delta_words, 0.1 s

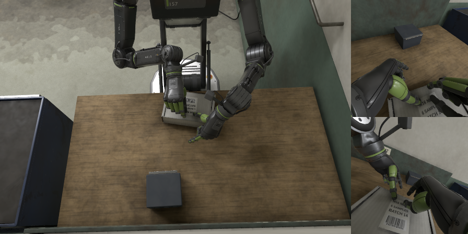R 2 843 379, 24 84 -49, -17 -46 -87, 5, tips 15 33 124, 16 62 125, 6 43 74, -10 40 66, -21 39 59. L 36 866 323, -57 76 29, 19 -23 96, 64, tips 15 7 124, 15 -100 126, 7 -43 75, -10 -40 66, -22 -39 60. Base. Camera 1774, -3 92 39, 100 4 0

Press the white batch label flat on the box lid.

R down 5 tipaway 0 open 4t499495501i500500500m500500500r500500500l499500499 L right 1 down 8 near 1 tipnear 1 close 15t488479501m500500500r500501499l500500500
